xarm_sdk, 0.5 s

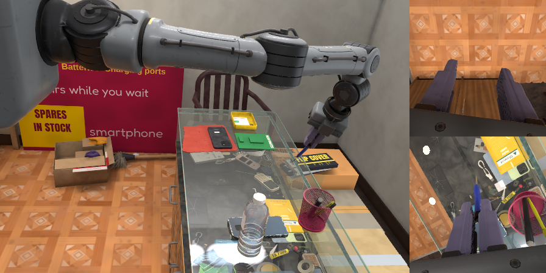R 312 -762 1207, 32 21 -92, -15 -95 -27, 10. L 473 250 1062, 0 0 -100, 100 0 0, 50. Base. Camera -630 -484 1723, 87 3 -50, 8 -99 9
right.set_servo_cartesian([312.1, -762.1, 1207.3, -163.7, -15.6, -13.7])
right.set_gripper_position(91)
left.set_servo_cartesian([472.9, 249.8, 1061.9, 179.9, 0.1, 89.9])
left.set_gripper_position(454)
base.move(0.0, 0.0, 0.0)

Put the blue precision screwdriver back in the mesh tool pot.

right.set_servo_cartesian([236.0, -831.5, 1216.0, -163.0, -16.2, -14.8])
right.set_gripper_position(0)
left.set_servo_cartesian([473.0, 249.9, 1062.2, 179.9, 0.1, 89.9])
base.move(0.2, 0.1, 0.0)
